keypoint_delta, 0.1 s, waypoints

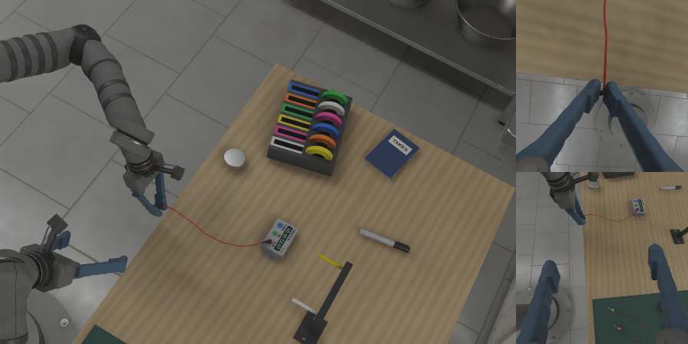R -157 1416 636, 49 69 54, 85 -25 -46, 124. L -43 1686 883, 25 95 -19, -51 -4 -86, 5. Camera 2615, 10 86 51, 99 -12 0

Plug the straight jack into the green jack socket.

R500500500 L577474502516495498511495489
